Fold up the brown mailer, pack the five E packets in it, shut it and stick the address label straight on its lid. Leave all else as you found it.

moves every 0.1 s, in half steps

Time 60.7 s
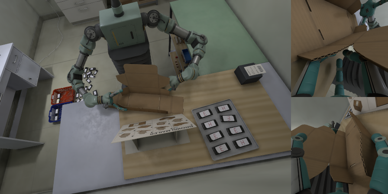C564 R433711352599509512491600499142t500408641i579546641m422545642e331708400 L497724370414550490450413494021t500518647i515491647m484490646e571693443

L453496471i500500499
Ri498499501m499500499 L448496480
Rm499500499 L447496491i502501500
L452498500i503501500
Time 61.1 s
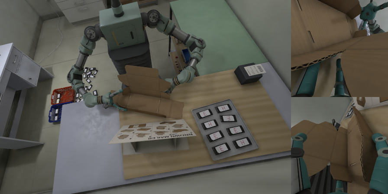C564 R433711352599509512491600499142t500408641i579546641m422546641e331707400 L489724366414550489450413494020t500518647i514491646m484490646e568695437

Rm499500499 L465498505
Ri498498502m499500500 L493498503
L522498502
Ri497498502 L556498509i502500501
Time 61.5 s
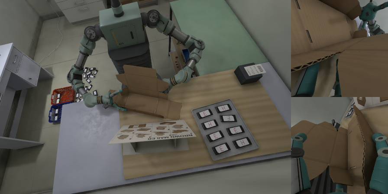C564 R433711352599509512491600499142t500408641i580546641m419546640e331707400 L486724366414550489450413494021t500518647i515491646m484490646e567696436

L581498514i502500501
L596496508i500500501
Rm502499501 L598494491i499500500
L590494466
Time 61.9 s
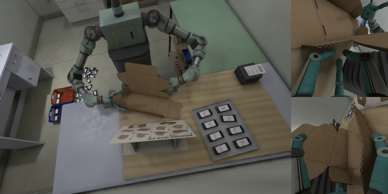C564 R433711352599509512491600499142t500408641i579545641m419546640e331708400 L501724367414550489450413494021t500518647i517491647m484490646e571692441

L578496447
L556496426
Rm502500501 L539498412
Ri499500500 L528498401
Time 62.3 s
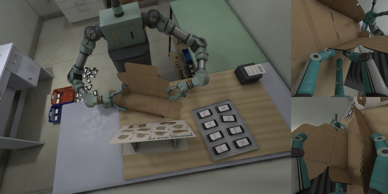C564 R433711352599509512491600499142t500408641i579545641m420546640e331708400 L512723356414550490451413494021t500518647i516491647m484490646e568690432

L521498398
L510498404
L499498416
L483498434
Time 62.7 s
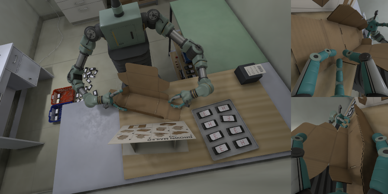C564 R433711352599509512491600499142t500408641i580546640m420546641e331708400 L514724339414550490451413494021t500518647i516491647m484490646e558687416

L470496453
L456496471
L450496486
L457496494
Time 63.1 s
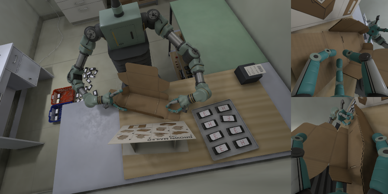C564 R433711352599509512491600499142t500408641i580546640m420546641e331708400 L509724332414550490450413494021t500518647i516491647m484491646e552687409

L466498499
hold
L491498502
hold
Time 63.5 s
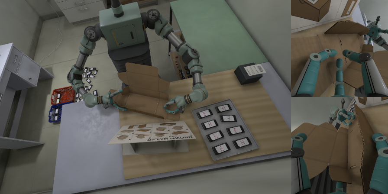C564 R433711352599509512491600499142t500408641i580546640m420546641e331708400 L504724332414550490450413494021t500518647i516491647m484491646e551688409

hold
hold
Ri498499501
L498496504
L499496506
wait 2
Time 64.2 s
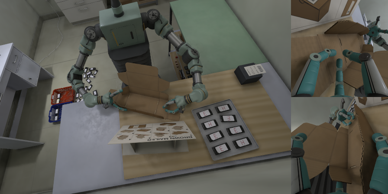C564 R433711352599509512491600499142t500408641i580546640m420546641e331708400 L504724332414550489450413494021t500518647i516491647m484491646e551688409

hold
Rt500504503i500501500 L485494504499504498500t500504500i504498500m496498500
Rt500512506i501501500 L471492508500510497500t500513500i511493500m489494500
Rt500512505m500499500 L446488510499518493500t500520500i518489500m482490500
Rt500510503 L432486514501522492500t500525500i522487500m478487500
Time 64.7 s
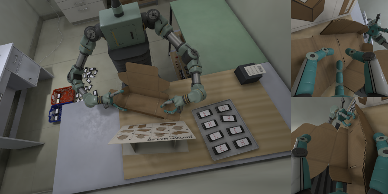C564 R433711352599509512491600499142t500418646i582547640m420546641e331708400 L501723333415551493449414496042t500530647i525486647m475486647e550687407

Rt500505501i499499500 L428490512500524490500t500526500i524486500m476486500
R498496501m501500500 L438496512501520492500t500527500i524486500m476486500
R487494500m501501500 L459508510501514494500t500519500i518490500m482490500
R473490499m500501500 L478514508i511494499
